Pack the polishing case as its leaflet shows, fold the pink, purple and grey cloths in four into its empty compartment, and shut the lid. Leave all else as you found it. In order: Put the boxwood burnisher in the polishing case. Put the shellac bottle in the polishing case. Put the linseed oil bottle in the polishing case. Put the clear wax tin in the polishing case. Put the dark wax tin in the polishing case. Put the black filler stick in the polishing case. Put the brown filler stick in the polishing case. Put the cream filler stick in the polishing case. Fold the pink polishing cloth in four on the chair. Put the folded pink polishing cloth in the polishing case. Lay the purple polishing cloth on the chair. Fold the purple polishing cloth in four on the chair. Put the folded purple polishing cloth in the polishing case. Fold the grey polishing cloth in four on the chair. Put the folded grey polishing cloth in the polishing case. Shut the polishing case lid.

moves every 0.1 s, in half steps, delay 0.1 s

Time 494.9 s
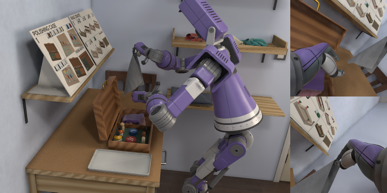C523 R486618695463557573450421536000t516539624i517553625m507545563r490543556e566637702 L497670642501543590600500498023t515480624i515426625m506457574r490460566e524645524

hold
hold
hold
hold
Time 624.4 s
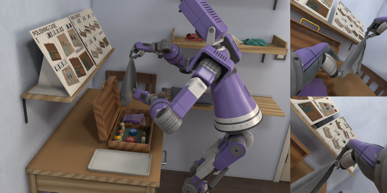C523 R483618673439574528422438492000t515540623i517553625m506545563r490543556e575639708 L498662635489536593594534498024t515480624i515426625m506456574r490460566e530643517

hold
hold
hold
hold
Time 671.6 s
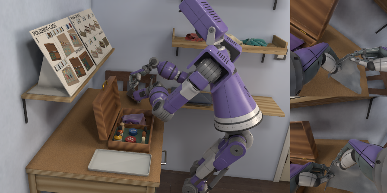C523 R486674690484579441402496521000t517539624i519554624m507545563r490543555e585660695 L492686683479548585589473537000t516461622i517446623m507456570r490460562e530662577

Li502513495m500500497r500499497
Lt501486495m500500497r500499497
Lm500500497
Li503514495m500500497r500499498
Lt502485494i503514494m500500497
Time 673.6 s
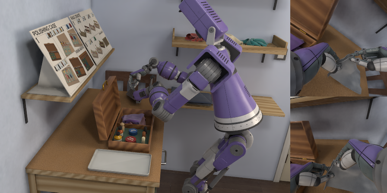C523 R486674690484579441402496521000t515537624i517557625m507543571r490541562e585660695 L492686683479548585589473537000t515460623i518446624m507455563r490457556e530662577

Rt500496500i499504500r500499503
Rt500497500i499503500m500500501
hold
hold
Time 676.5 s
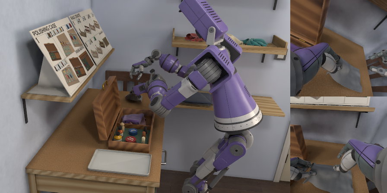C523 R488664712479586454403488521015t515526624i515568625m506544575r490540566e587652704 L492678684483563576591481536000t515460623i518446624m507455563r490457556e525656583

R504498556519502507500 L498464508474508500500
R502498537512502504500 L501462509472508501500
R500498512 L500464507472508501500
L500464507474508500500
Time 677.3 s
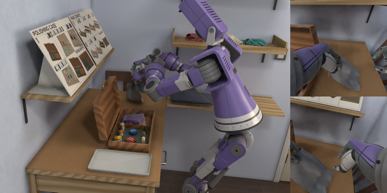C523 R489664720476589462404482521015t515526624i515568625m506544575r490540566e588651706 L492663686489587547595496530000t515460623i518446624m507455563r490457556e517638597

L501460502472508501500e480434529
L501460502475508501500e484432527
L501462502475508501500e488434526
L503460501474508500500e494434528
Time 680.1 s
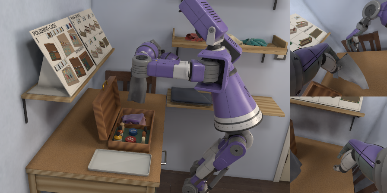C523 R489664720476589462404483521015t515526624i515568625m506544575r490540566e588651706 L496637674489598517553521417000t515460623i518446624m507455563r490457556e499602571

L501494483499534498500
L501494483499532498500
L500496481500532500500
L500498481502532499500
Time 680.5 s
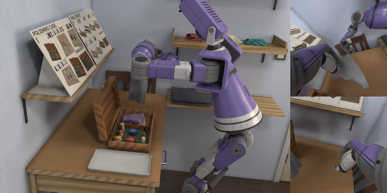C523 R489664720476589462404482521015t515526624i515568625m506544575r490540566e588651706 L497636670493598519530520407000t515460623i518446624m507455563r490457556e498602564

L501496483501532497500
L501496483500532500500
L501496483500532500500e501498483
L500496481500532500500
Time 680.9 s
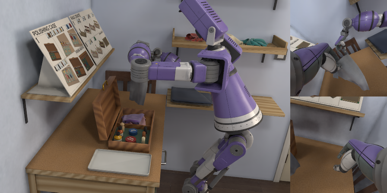C523 R489664720476589462404483521015t515526624i515568625m506544575r490540566e588651706 L497635666499598520507520402000t515460623i518446624m507455563r490457556e498602559

L501496483500528500500
L501500487500522500500
L500498493500514500500
L500500496499508498500
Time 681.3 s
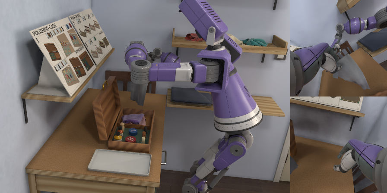C523 R489664720476589462404483521015t515526624i515568625m507544575r490540566e588651706 L497634663502598521491521403000t515460623i518446624m507455563r490457556e499604557

hold
hold
hold
hold
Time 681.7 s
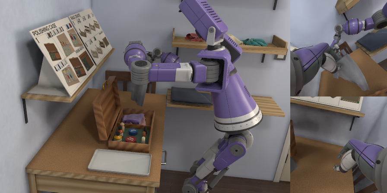C523 R489664720476589462404483521015t515526624i515568625m506544575r490540566e588651706 L497634663503598520490520403000t515460623i518446624m507455563r490457556e499604557

hold
hold
hold
hold
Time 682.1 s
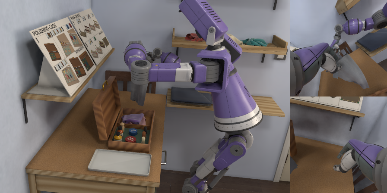C523 R489664720476589462404483521015t515526624i515568625m506544575r490540566e588651706 L497634663503598520490520403000t515460623i518446624m507455563r490457556e498604557

hold
hold
hold
hold
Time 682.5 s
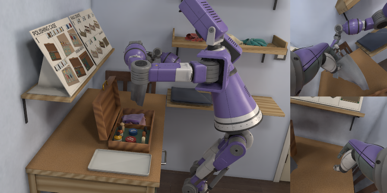C523 R489664720476589462404483521015t515526624i515568625m506544575r490540566e588651706 L497634663503598520490520403000t515460623i518446624m507455563r490457556e498604557

hold
hold
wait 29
L500506500
L499512498503500501500
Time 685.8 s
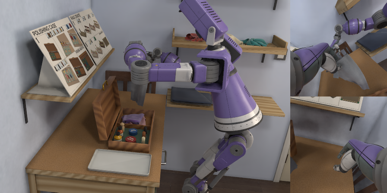C523 R489664720476589462404483521015t515526624i515568625m506544575r490540566e588651706 L497634663503598520490520403000t515460623i518446624m507455563r490457556e499604557

L498522497
L498532497503500501500
L499536494504500500500
L497536488
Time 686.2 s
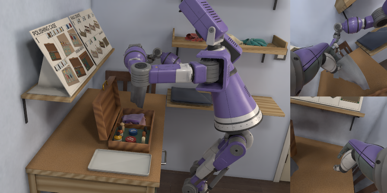C523 R489664720476589462404483521015t515526624i515568625m507544575r490540566e588651706 L497640662502597522490522403000t515460623i518446624m507455563r490457556e499609555

R500500500 L496532479
L496528472
L497524469e507506465
L499522468
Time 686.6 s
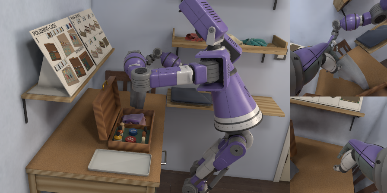C523 R489664720476589462404483521015t515526624i515568625m507544575r490540566e588651706 L496646658502597524490524403000t515460623i518446624m507455563r490457556e500612549

L498522466
L498520466
L497518464502500499500
L497518464
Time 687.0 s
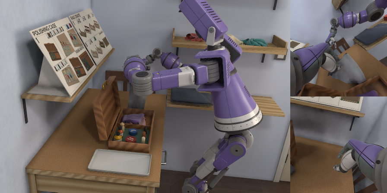C523 R489664720476589462404482521015t515526624i515568625m507544575r490540566e588651706 L495651650502597524490524403000t515460623i518446624m507455563r490457556e502614542

L497516464502500499500
L497514462
L497512462503500501500
L497512462
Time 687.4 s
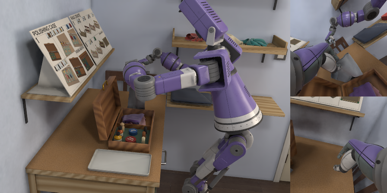C523 R489664720476589462404482521015t515526624i515568625m506544575r490540566e588651706 L495654642503597525490525404000t515460623i518446624m507455563r490457556e505616534

L497512462502500499500
L496512463502500499500
L497510464
L498510466e515494472
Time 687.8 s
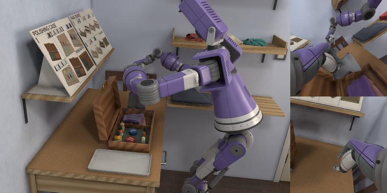C523 R489664720476589462404482521015t515526624i515568625m506544575r490540566e588651706 L494657634503596527490527404000t515460623i518446624m507455563r490457556e509617527

L498510466
L496508467
L498508466
L497506469
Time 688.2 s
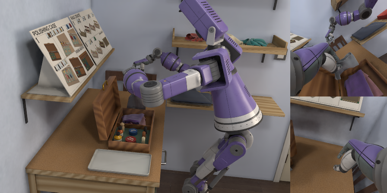C523 R489664720476589462404483521015t515526624i515568625m506544575r490540566e588651706 L493659627503596527490527404000t515460623i518446624m507455563r490457556e512616521

L497506476
L498504485
hold
hold
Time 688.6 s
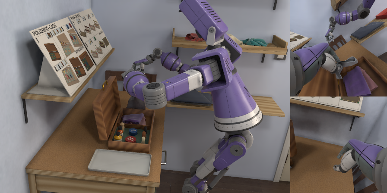C523 R489664720476589462404483521015t515526624i515568625m506544575r490540566e588651706 L492660622503596527490527404000t515460623i518446624m507455563r490457556e514616518

hold
hold
hold
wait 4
L500502496
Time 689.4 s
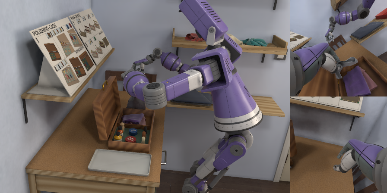C523 R489664720476589462404483521015t515526624i515568625m506544575r490540566e588651706 L492660622503596527490527404000t515460623i518446624m507455563r490457556e514616518

L499506491
L500510486
L499512479
L497514476498500501500
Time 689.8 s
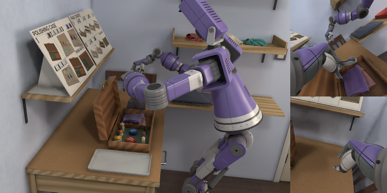C523 R489664720476589462404483521015t515526624i515568625m507544575r490540566e588651706 L492662619503596527490527404000t515460623i518446624m507455563r490457556e516616516

L497516476
L498514478497500499500
L497514476
L498512478
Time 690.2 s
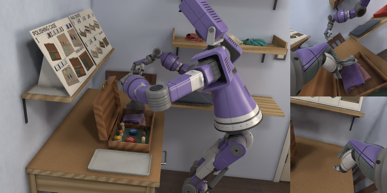C523 R489664720476589462404483521015t515526624i515568625m506544575r490540566e588651706 L492665614503597525490525404000t515460623i518446624m507455563r490457556e518616513

L498510478
L498510478498500501500
L500512477
L500510477
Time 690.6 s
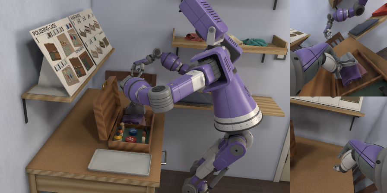C523 R489664720476589462404483521015t515526624i515568625m507544575r490540566e588651706 L491667609502597525490525404000t515460623i518446624m507455563r490457556e520616511

L497508480497500499500
L498508485
L499506491
hold
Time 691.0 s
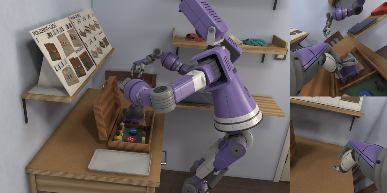C523 R489664720476589462404483521015t515526624i515568625m507544575r490540566e588651706 L491669605503597523490524403000t515460623i518446624m507455563r490457556e522616509

hold
hold
hold
hold
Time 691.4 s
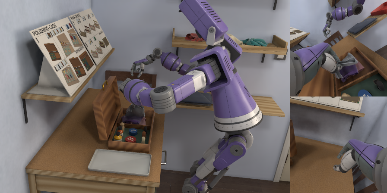C523 R489664720476589462404483521015t515526624i515568625m506544575r490540566e588651706 L491669605503597523490524403000t515460623i518446624m507455563r490457556e522616509

hold
L500502496
L499506491
L499510484
L499512479498500501500
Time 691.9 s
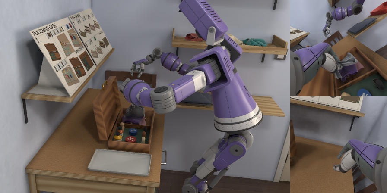C523 R489664720476589462404483521015t515526624i515568625m506544575r490540566e588651706 L491670604503597523490524403000t515460623i518446624m507455563r490457556e523616508

L499516475497500499500
L497516473497500499500
L496516474496500500500
L498516478
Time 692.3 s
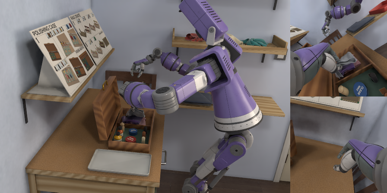C523 R489664720476589462404483521015t515526624i515568625m507544575r490540566e588651706 L490673599502598522490522403000t515460623i518446624m507455563r490457556e525615506

L501516494491502501500
L501514513485502502500e480498517
L503512527482500502500
L503510531481500500500
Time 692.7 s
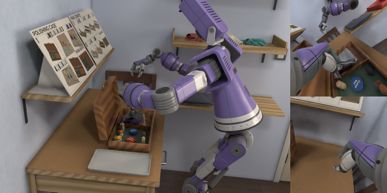C523 R489664720476589462404483521015t515526624i515568625m507544575r490540566e588651706 L490677598501599514489514402000t515460623i518446624m507455563r490457556e522615509

L502506534479500501500
L501502535480498503500
L503498538480500503500
L503496538482500502500
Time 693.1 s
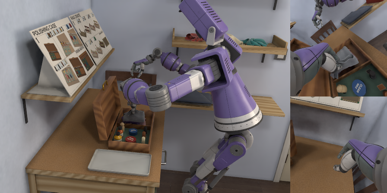C523 R489664720476589462404483521015t515526624i515568625m506544575r490540566e588651706 L491678605500600499490499401000t515460623i518446624m507455563r490457556e515617518

L503496538482500502500
L504498537482500502500
L504500537483500503500
L503502536483500503500
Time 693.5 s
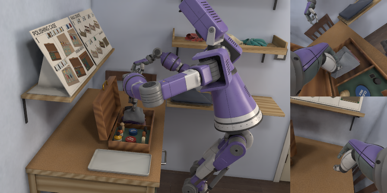C523 R489664720476589462404483521015t515526624i515568625m506544575r490540566e588651706 L492677613499599485490485402000t515460623i518446624m507455563r490457556e508617528

L504506533487500501500
L503508531487500501500
L502508529487500501500
L503510531487500501500e481496549
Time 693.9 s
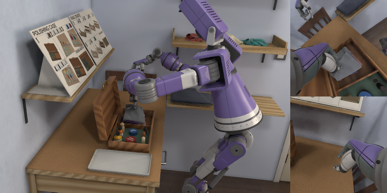C523 R489664720476589462404483521015t515526624i515568625m507544575r490540566e588651706 L492678620498597475490475404000t515460623i518447624m507455563r490457556e504618539

L502512529488500500500
L503512527489500502500
L503512524491500501500
L503514524492502503500
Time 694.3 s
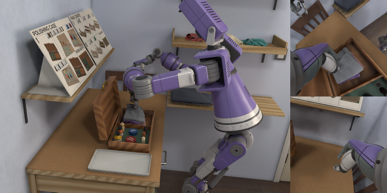C523 R489664720476589462404483521015t515526624i515568625m506544575r490540566e588651706 L493681626497594466491466406000t515460623i518447624m507455563r490457556e502618548

L501516521494500501500
L503516520496500500500
L502514518496500500500
L501514516494500501500
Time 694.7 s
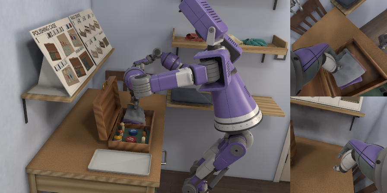C523 R489664720476589462404483521015t515526624i515568625m506544575r490540566e588651706 L493684630496592462490462408000t515460623i518447624m507455563r490457556e501620555

L499512510
L501508506
hold
hold
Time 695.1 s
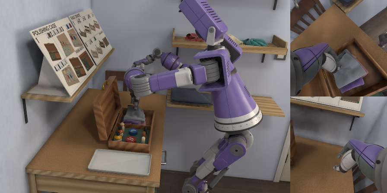C523 R489664720476589462404483521015t515526624i515568625m506544575r490540566e588651706 L494686632496591460491460409000t515460623i518447624m507455563r490457556e501620558

hold
hold
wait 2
L500500500499500498500
hold
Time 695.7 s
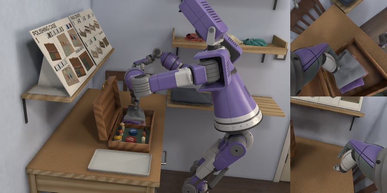C523 R489664720476589462404483521015t515526624i515568625m506544575r490540566e588651706 L494686632496591460491459409000t515460623i518447624m507455563r490457556e501620558

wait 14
L499502503
L499504503
L500506504
L501510509
